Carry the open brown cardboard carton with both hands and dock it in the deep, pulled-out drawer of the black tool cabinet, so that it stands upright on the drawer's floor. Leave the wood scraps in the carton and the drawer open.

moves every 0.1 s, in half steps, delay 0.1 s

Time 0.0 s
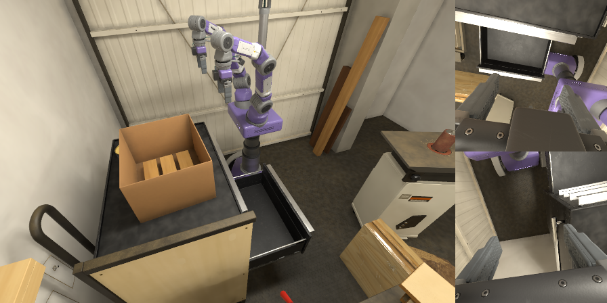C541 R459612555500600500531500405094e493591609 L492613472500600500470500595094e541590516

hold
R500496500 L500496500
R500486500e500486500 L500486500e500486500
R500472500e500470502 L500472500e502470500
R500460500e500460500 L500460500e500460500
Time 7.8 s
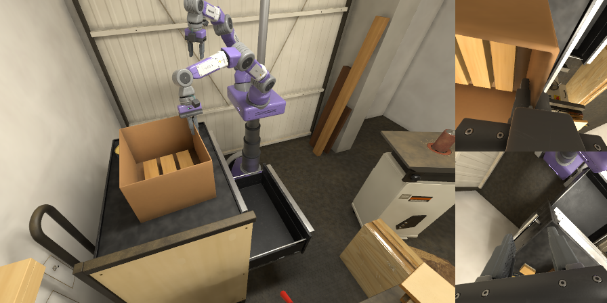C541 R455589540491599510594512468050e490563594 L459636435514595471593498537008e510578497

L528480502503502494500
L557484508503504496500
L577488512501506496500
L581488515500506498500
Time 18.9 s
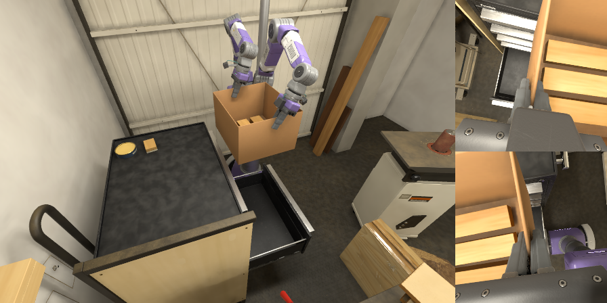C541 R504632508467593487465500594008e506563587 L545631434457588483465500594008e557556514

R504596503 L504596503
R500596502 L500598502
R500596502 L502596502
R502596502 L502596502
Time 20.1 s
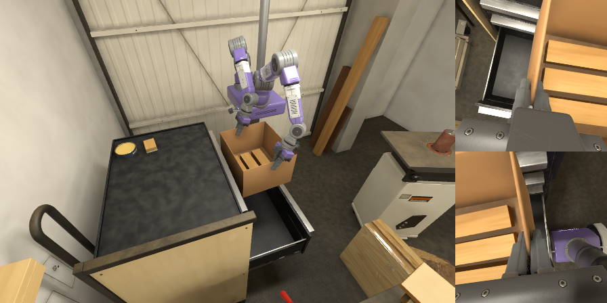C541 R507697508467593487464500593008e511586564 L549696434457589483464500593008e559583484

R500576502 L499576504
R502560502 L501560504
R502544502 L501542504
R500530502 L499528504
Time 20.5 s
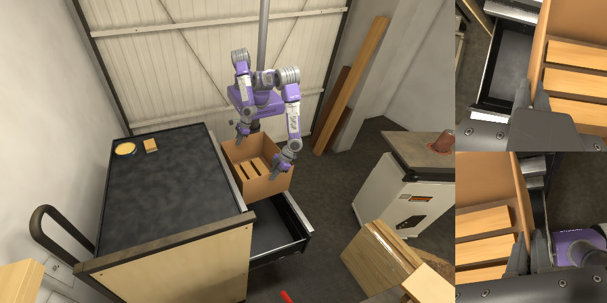C541 R507715508467594487464500593008e514599557 L549714434457589483464500593008e562596477

R500512502 L500512502
R502500502
hold
hold
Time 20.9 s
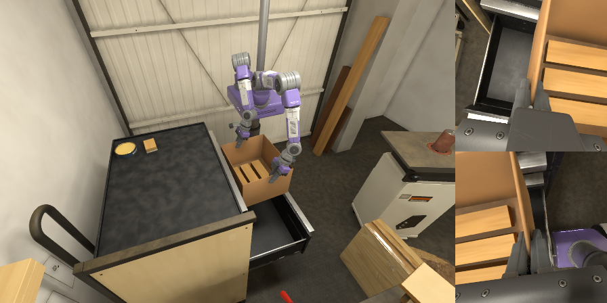C541 R507719508467594487464500593008e514602556 L549719434457589484464500593008e562600475

R500496502500500502500
hold
L499494504
hold
hold
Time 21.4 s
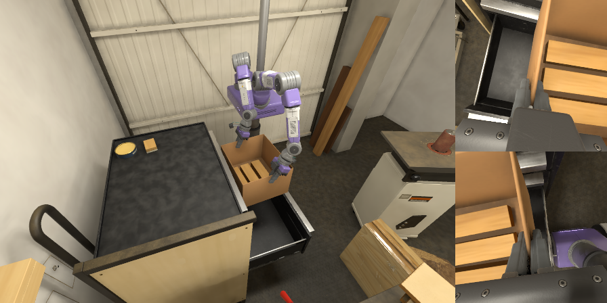C541 R507719508467594487464500593008e515602556 L549719434457589483464500593008e562600476

hold
R500500500
R500504500e496508499 L499502504e502504502
R500512500e496516501 L499512504e502512502
R502520500e500524500 L501520504e498522502
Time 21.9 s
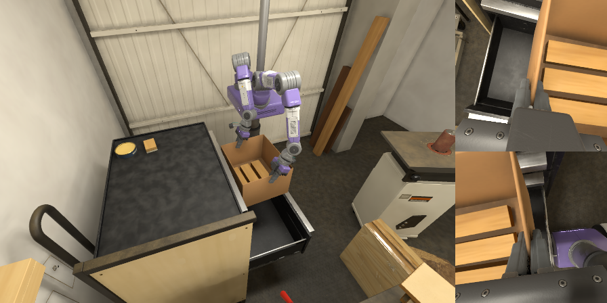C541 R507720508467594487464500593008e514603556 L549719434457589483464500593008e563600476

R502528500e504530501 L499526504e496528501
R500534500e504536501 L499534504e498534502
R500540500e504542499 L499540504e498540500
R502546500e504548497 L499546504e500546498
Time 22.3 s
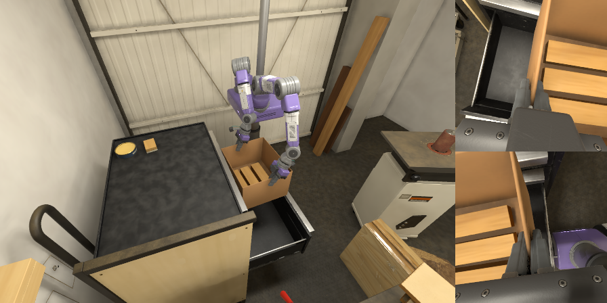C541 R507727508467594487464500593008e514610556 L549726434457589483464500593008e563607476

R502546500e504546499 L499544504e500544498
R502538500e504540501 L499538504e498538500
R500534500e502536500 L499534504e496536501
R500534500e502538500 L499534504e496536499
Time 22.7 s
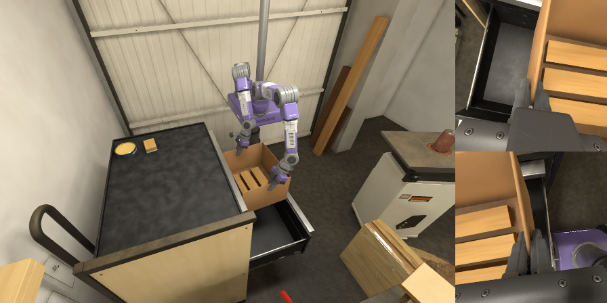C541 R507737508467594487464500593008e514620555 L549736434457589483464500593008e563617475

R502534500e502536500 L500534502e498534502
R502536500e504538501 L502536502e498536500
R500534500e504538501 L501534504e498536502
R500536500e502538500 L499536504e498536502
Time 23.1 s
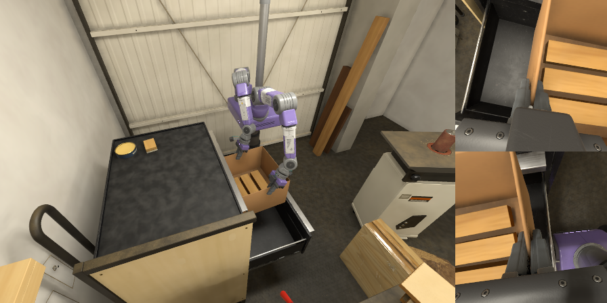C541 R507746508467594487464500593008e514629555 L549745434457589483464500593008e563626475

R500536500e502538500 L500536502e496536499
R502530500e502534500 L500530502e496532501
R502534500e502536500 L502532502e498534502
R500536500e504538501 L499534504e498536502
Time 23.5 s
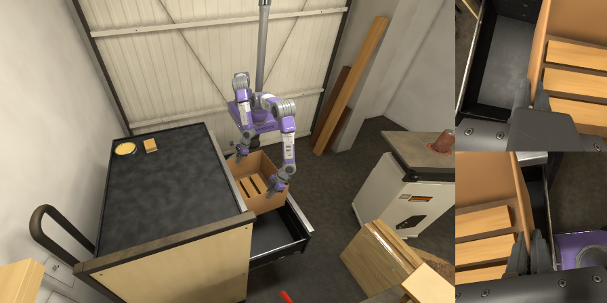C541 R507754508467594487464500593008e514637555 L549753434457589483464500593008e563634475

R500538500e504540501 L499538504e498538500
R500536500e502538500 L499536504e498536500
R502532500e502534500 L499530504e498532502
R502532500e502536500 L499532504e498534502
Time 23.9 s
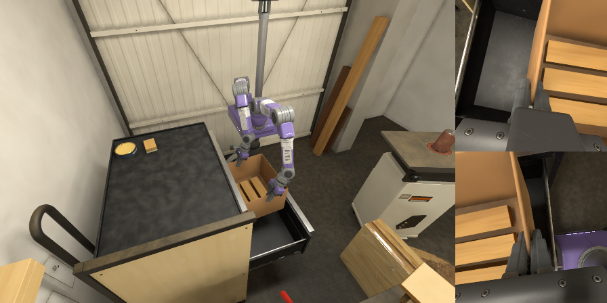C541 R507763508467594487464500593008e514646555 L549762434457589483464500593008e563643475

R502534500e502538500 L499534504e496536501
R500536500e502540500 L500536502e496538501
R500540498e504542501 L500538502e498540500
R500538500e504542501 L501538504e498538500
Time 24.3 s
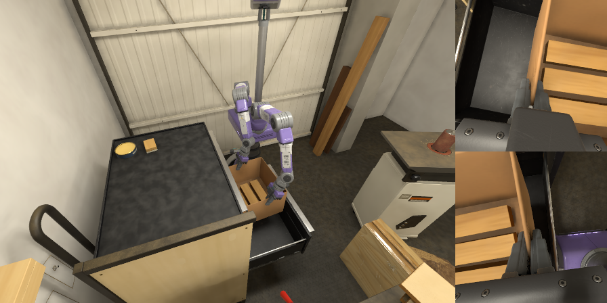C541 R507772508467594487464500593008e514655556 L549771434457589483464500593008e563652475

R502536500e502538500 L501536504e498536502
R502536500e502538500 L499536504e498536502
R500536500e502538500 L500534502e496536501
R500536500e502538500 L500536502e496536501
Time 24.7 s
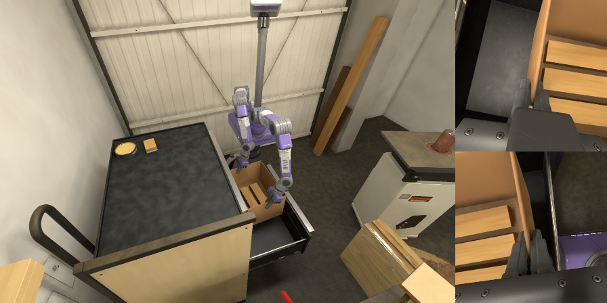C541 R507780508467594487464500593008e514664555 L549779434457589483464500593008e563661475

R500536500e502538500 L499536504e498536502
R500536500e504538501 L499536504e498536502
R502532500e502536502 L500532502e496534501
R502524500e499530504 L500524502e496528503
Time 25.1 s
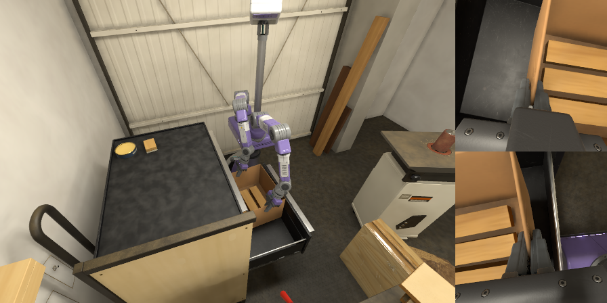C541 R507790508467594487464500593008e514673555 L549790434457589483464500593008e563670475

R500516500e502522502 L500516502e496518503
R500510500e504514501 L499506504e498510502
Le498502500
hold
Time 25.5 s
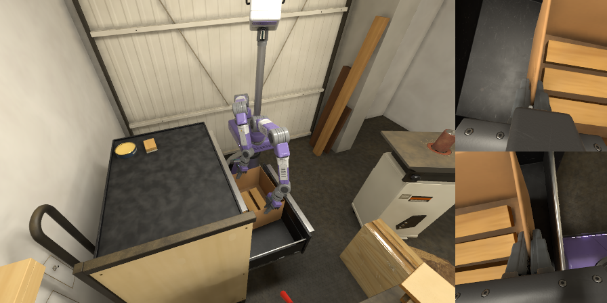C541 R507795508467594487464500593008e514678556 L549794434457589483464500593008e563675476

L499498504
hold
hold
R501506490500502502500 L493504491502502500500
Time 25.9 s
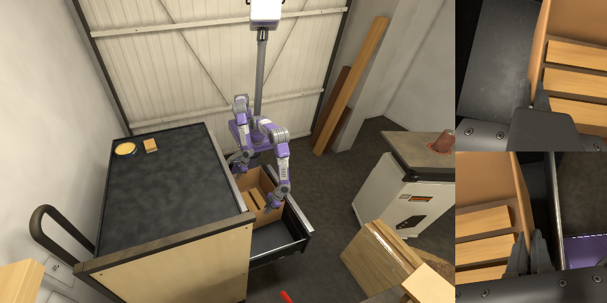C541 R507795508467594487464500593008e514678556 L549794434457589483464500593008e563675476

R501516480500504502500 L487514476502504500500
R500526472500506502500 L480526465502506500500
R500532472500506502500 L481532463502506500500
R499532480500504502500 L487532476
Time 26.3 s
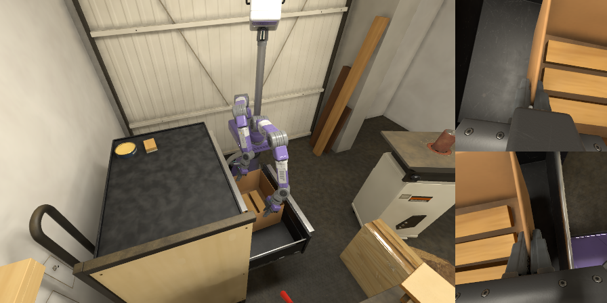C541 R507799504466593488467500594008e514684554 L546798429456589485467500594008e561681473

R499530490 L493530489
R501522496 L498522498502500498500
R502516498 L500514502
R500512500 L500512502
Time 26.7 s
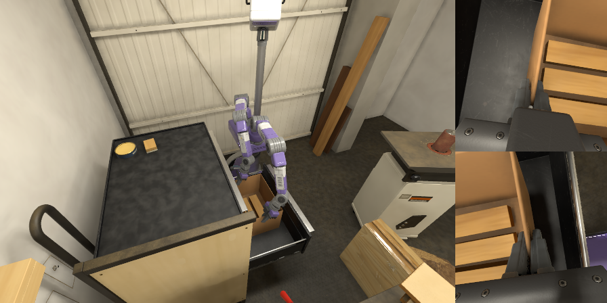C541 R506805501466593489469500595008e514692553 L544805425456589486469500595008e559689471

R500512500 L499512504
R500512500 L500512502
R500510500 L501510504
L501506504
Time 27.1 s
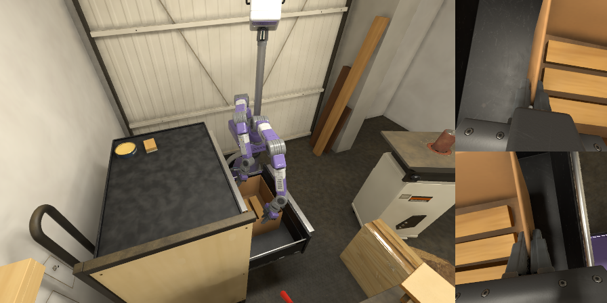C541 R506809501466593489469500595008e515695552 L544808425456588486469500595008e560692471

hold
hold
R500512502500500500514 L497506504500500498514
hold
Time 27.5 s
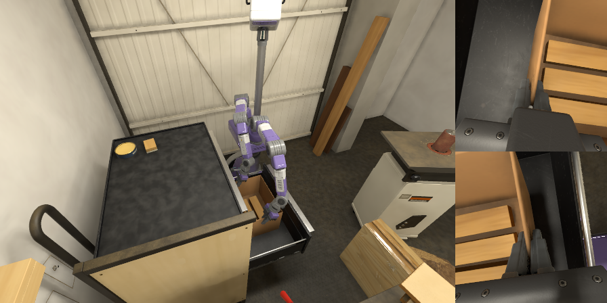C541 R506809501466593489469500595008e515695552 L545809425456588486469500595008e560693471

hold
hold
hold
L502498500
